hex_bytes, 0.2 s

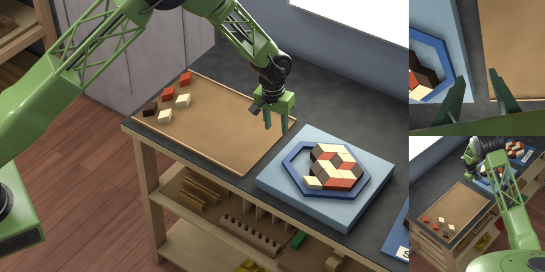R 161 1397 1425, 10 99 -7, -84 12 53, 45. Base. Camera 1485, -3 70 71, 100 4 0

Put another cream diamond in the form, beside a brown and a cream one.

7D0A7B7B677B7FC79D908800800800
